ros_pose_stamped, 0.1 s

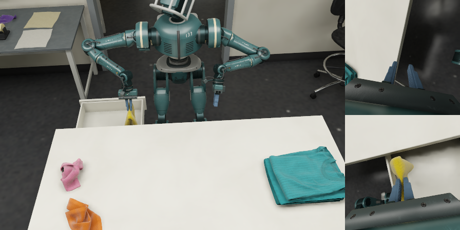R 340 -316 844, 33 -1 -94, 1 -100 1, 8. L 362 205 872, 54 -14 -83, -84 -1 -55, 29. Base. Camera 1829 -28 2281, -70 -1 -71, 2 100 -4
right_pose: {position: {x: 0.3401, y: -0.3157, z: 0.8443}, orientation: {x: 0.986, y: 0.005, z: 0.169, w: 0.005}}
right_gripper: {position: 0.0080}
left_pose: {position: {x: 0.3616, y: 0.2054, z: 0.8725}, orientation: {x: -0.665, y: 0.687, z: -0.249, w: 0.153}}
left_gripper: {position: 0.0290}
base: {forward: 0.0000, left: 0.0000, turn_left: 0.000}

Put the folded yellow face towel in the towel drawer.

right_pose: {position: {x: 0.3401, y: -0.3157, z: 0.8263}, orientation: {x: 0.986, y: 0.004, z: 0.169, w: 0.005}}
right_gripper: {position: 0.0000}
left_pose: {position: {x: 0.3616, y: 0.2054, z: 0.8722}, orientation: {x: -0.665, y: 0.687, z: -0.249, w: 0.154}}
